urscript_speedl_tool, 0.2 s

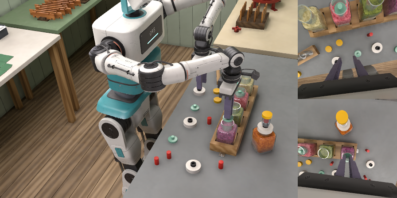R 242 930 1095, -1 100 0, -46 -1 -89, 14. L 172 985 1390, 0 100 0, -46 0 -89, 46. Base. Camera 1096, -5 61 79, 100 8 0

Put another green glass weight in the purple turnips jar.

speedl(in_tool([0.003, -0.002, 0.021, 0.00, 0.00, 0.00]), a=5) # right
rq_move(255) # right
speedl(in_tool([0.000, 0.000, 0.000, 0.00, 0.00, 0.00]), a=5) # left
rq_move(163) # left
set_base([0.000, 0.000, 0.00])
